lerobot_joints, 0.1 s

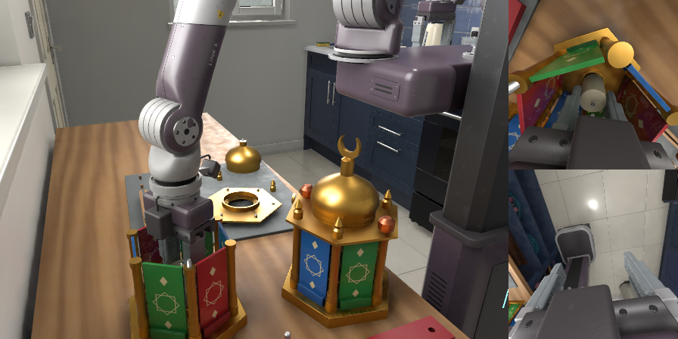R joints 13 0 24 122 0 34 -13, 329 -248 328, 0 0 -100, 0 -100 0, 94. L joints 111 53 31 72 0 24 9, -92 593 88, 0 0 -100, 87 50 0, 38. Torso joints 862. Base. Camera -602 691 464, 85 -36 -39, -39 -92 0
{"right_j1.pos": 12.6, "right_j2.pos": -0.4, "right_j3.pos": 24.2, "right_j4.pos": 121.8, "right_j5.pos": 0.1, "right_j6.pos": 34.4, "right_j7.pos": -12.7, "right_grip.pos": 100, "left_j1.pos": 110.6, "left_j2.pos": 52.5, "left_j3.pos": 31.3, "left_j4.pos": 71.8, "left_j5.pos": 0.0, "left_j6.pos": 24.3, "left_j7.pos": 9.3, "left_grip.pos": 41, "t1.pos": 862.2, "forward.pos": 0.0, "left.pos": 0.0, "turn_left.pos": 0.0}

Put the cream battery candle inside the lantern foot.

{"right_j1.pos": 12.6, "right_j2.pos": -0.4, "right_j3.pos": 24.2, "right_j4.pos": 121.8, "right_j5.pos": 0.1, "right_j6.pos": 34.4, "right_j7.pos": -12.7, "right_grip.pos": 100, "left_j1.pos": 110.6, "left_j2.pos": 53.5, "left_j3.pos": 31.3, "left_j4.pos": 71.1, "left_j5.pos": 0.0, "left_j6.pos": 24.0, "left_j7.pos": 9.3, "left_grip.pos": 30, "t1.pos": 862.2, "forward.pos": 0.0, "left.pos": -0.1, "turn_left.pos": 0.0}
